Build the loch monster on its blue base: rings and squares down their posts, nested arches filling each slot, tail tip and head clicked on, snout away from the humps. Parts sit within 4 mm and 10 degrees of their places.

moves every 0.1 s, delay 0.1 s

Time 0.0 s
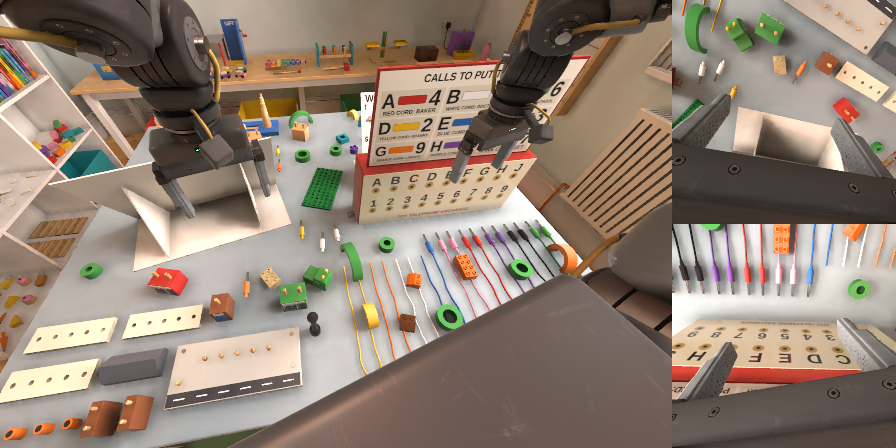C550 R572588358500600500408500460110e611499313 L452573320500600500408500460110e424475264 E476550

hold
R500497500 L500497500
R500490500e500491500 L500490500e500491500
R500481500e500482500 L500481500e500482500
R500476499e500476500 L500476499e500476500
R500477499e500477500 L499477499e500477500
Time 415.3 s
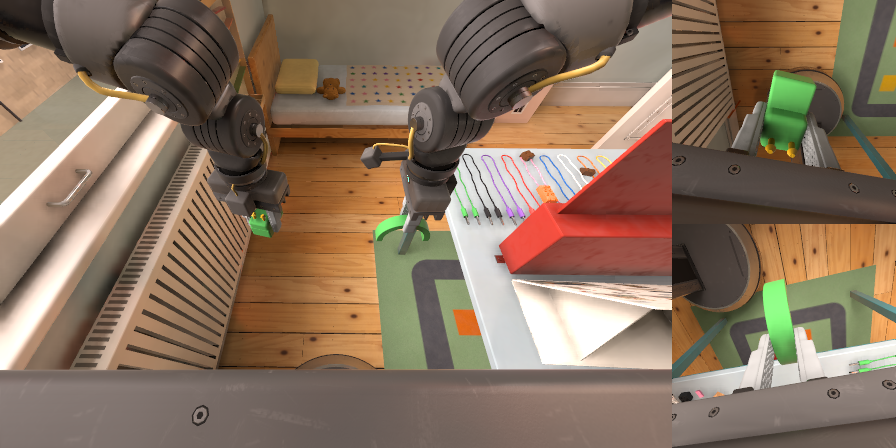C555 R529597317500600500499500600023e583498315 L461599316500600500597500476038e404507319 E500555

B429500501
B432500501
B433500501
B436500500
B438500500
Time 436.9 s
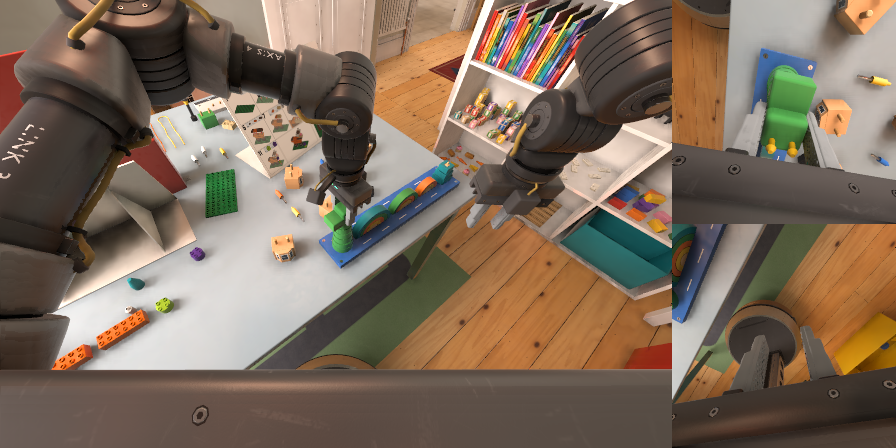C555 R566599317500600500600500493036e620510297 L499617336500600500439500579046e444524325 E500555

hold
hold
L500491501
L500474500
L496457499e493468491
L489446497500499500500e487456486
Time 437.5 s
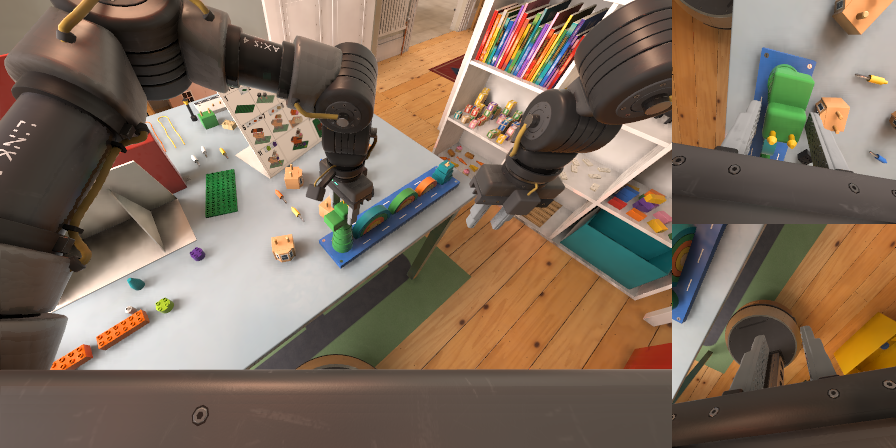C555 R566599317500600500600500493036e620510297 L499613336500600500438500579050e443522324 E500555

L473456494500496500500e473458486
L454480490500492500500e455477492
L440503488499489500500e443496498
L435514488499489500500
L436517487499489500500
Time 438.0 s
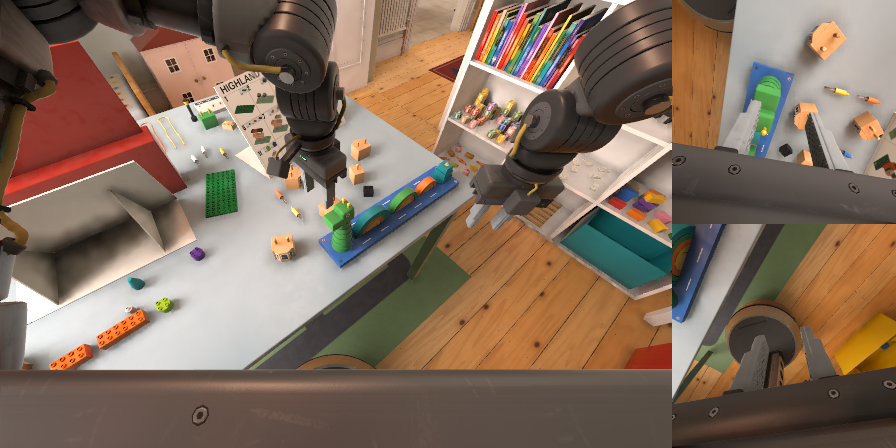C555 R566599317499600500600501493036e620511297 L486597333500600501433499574050e426507320 E500555

L437517486500489500500
L438516486500489500500e442510488
L437517486499489501500
L438516486499490501500
L437517486499489500500
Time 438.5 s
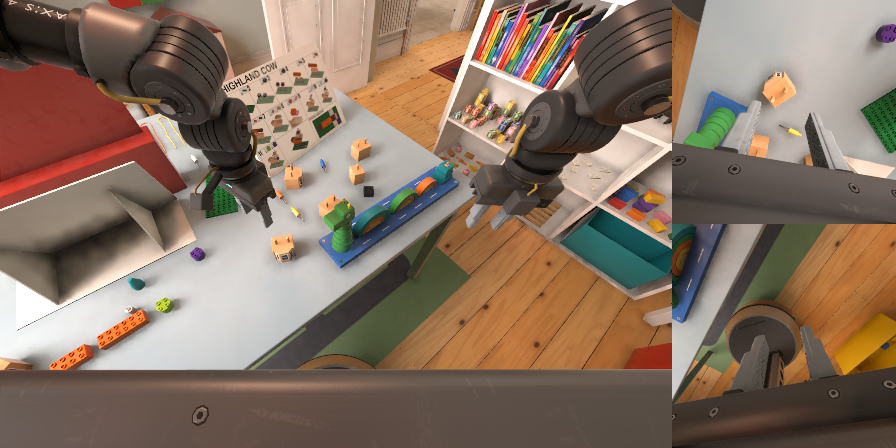C555 R566599317499600500600501493036e620511297 L451606326500600501419500558050e395513315 E500555

L437516487500489500500
L437516487500489501500e445516466
L437516486500490501500e448516461
L438516486500490500500e452517457
L438516487500489500500
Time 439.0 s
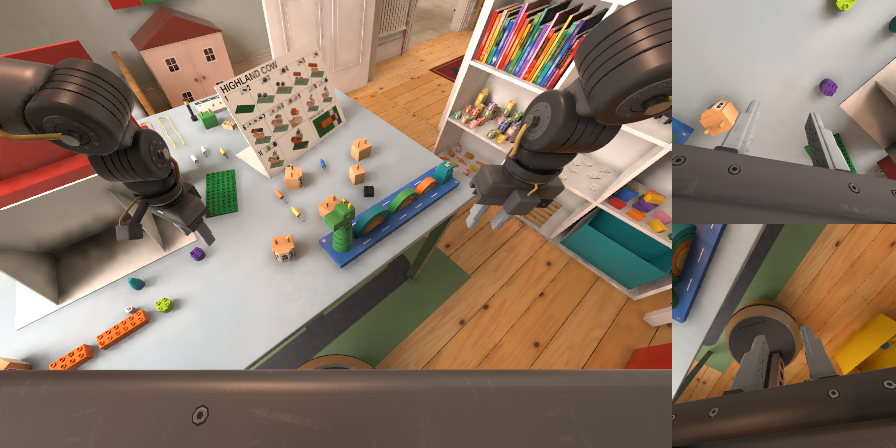C555 R566599317499600500600501493036e621511297 L419615319500600500409500542050e366522299 E500555

L437516487500489501500
L438517487500489501500
L438517487500490501500
L441521487500490500500
L445527488500490501500
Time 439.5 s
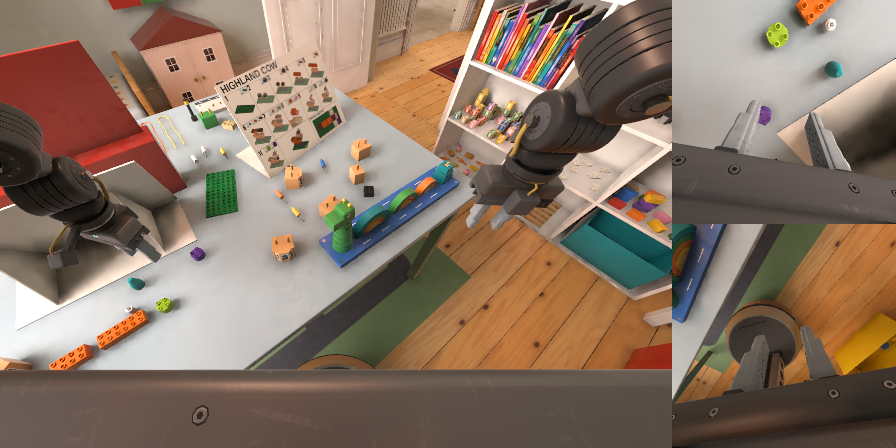C555 R566599317499600500600501493036e621511297 L387623312500600500403500524050e345534273 E500555

L457534491500492501500
L476535496
L490528499
L498514500
hold
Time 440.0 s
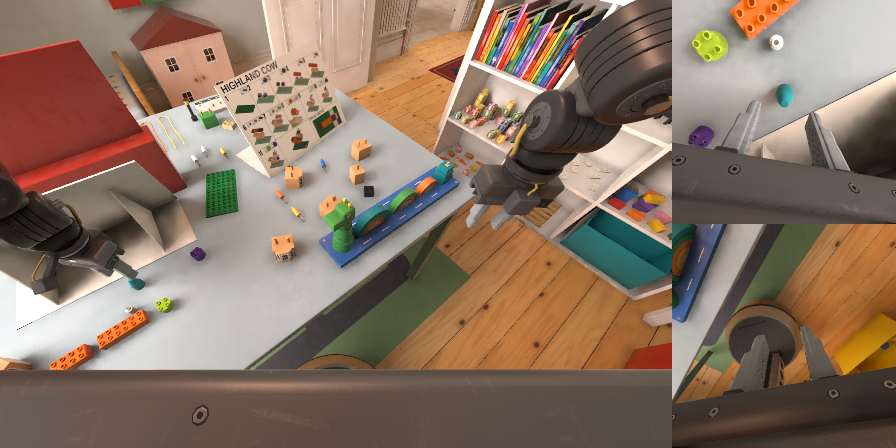C555 R566599317500600500600500493036e621511297 L370638308500600500401500514050e340544262 E500555

hold
hold
L501514500500499500495e500508503
L501527500e501514506
Re500501500 L500534499500500500500e502518506
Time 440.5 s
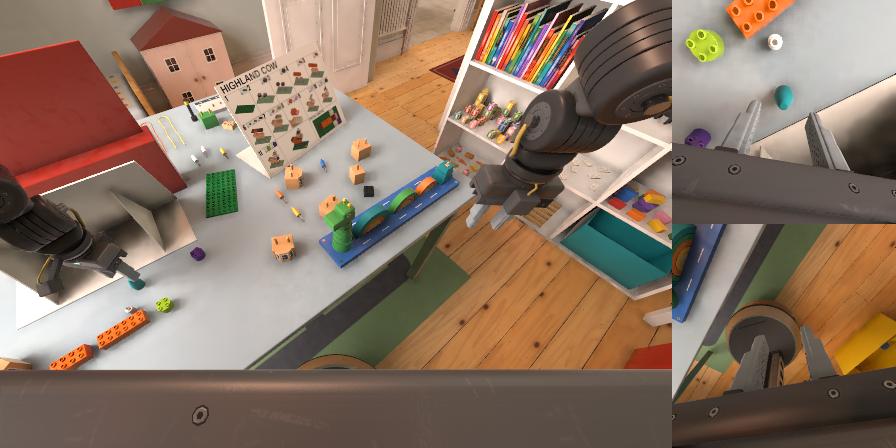C555 R566599317500600500600500493036e620511297 L369641308500600500401500513050e340545262 E500555

L500529500e502514505
L500519499
hold
hold
hold
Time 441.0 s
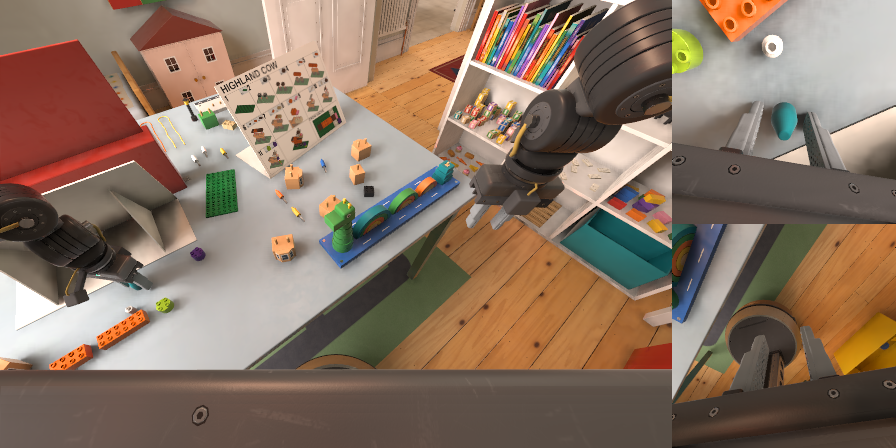C555 R566599317500600500600500493036e621511297 L369653308500600500401500513045e341551265 E500555

hold
L500500500
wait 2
L500500500500500500460
L500500500500500500460
L500500500500500500460
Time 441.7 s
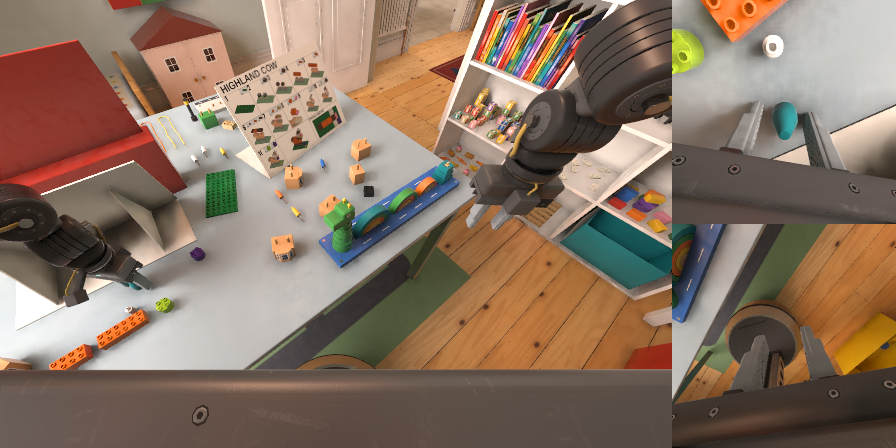C555 R566599317500600500600500493036e620511297 L369653308500600500401500513044e341551265 E500555

L500500500500500500470
hold
hold
L500491499
L500475500
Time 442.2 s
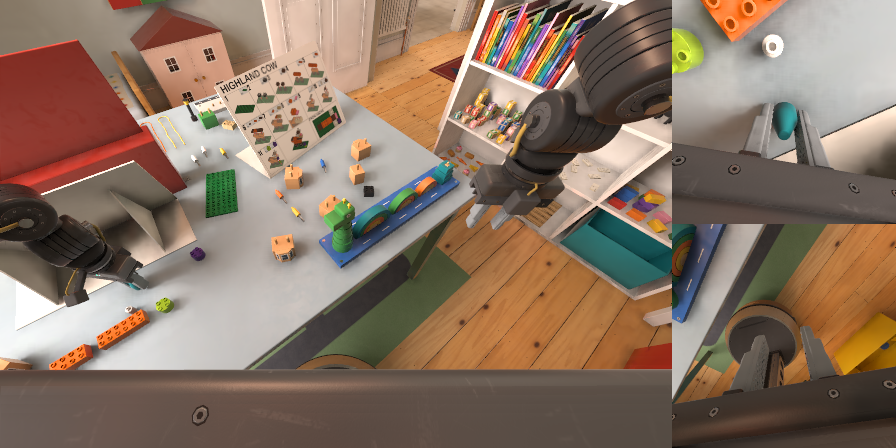C555 R566599317500600500600500493036e621511297 L369653308500600500401500513024e341551265 E500555

L502457500
L504445500
L514444501500505500500
L531451504499514500500e505479515
L547462505499522500500e513471532
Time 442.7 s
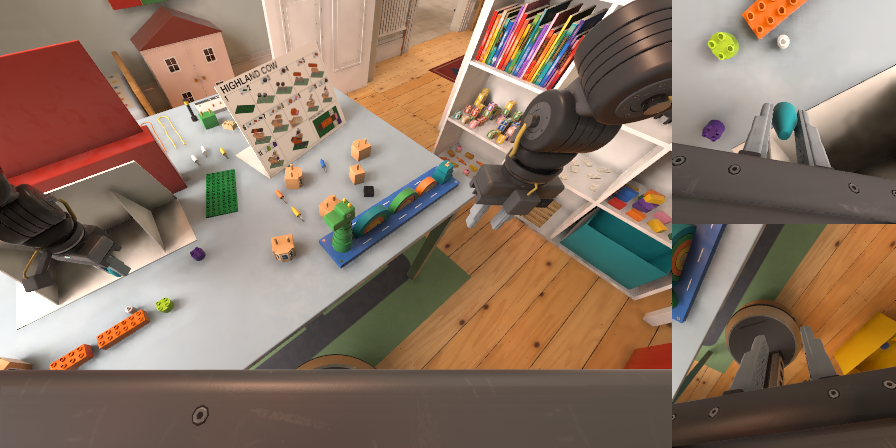C555 R566599317500600500600500493036e621511297 L373630308500600501402500518024e339546260 E500555

L556472506499526500500e520467543
L560479506499527500500e527468549
L562481506499528500500e532471552
L563482505500528500500e539468552
L563482505500528499500e544465548
